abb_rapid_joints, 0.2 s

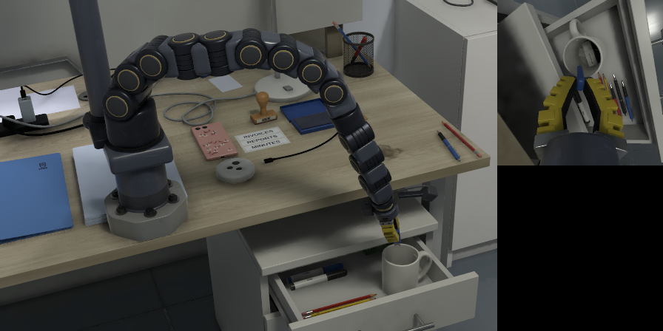R joints 35 28 -9 18 69 6 127, 479 -140 180, 33 18 -92, -44 -84 -33, 7. Camera -156 -1345 1170, 23 82 -52, 95 -31 -7
MoveAbsJ [35.0,28.3,-8.9,18.0,69.4,6.3,126.8], vmax, fine, tool0;
g_MoveTo 7.0;

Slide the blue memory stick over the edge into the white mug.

MoveAbsJ [32.8,29.6,-7.3,16.9,65.4,6.1,129.5], vmax, fine, tool0;
g_MoveTo 7.1;
